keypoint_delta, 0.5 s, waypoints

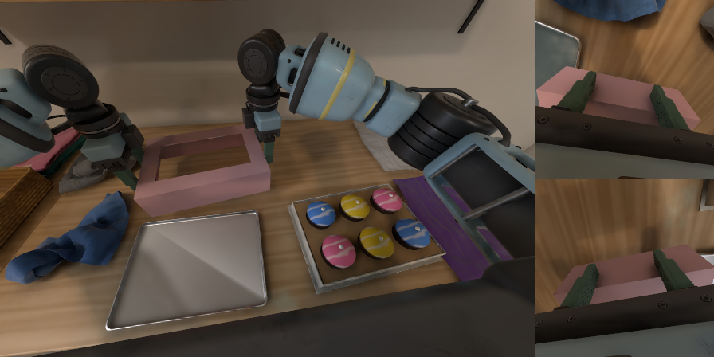R -11 312 367, -1 100 1, 29 1 -96, 77. L -298 312 279, 0 100 0, -28 0 96, 76. Base. Head -8 50. Camera 407, 0 77 64, 100 0 0

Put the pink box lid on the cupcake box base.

R502497493497499504500499495 L504498496504499496500499504 B500500500 E499500
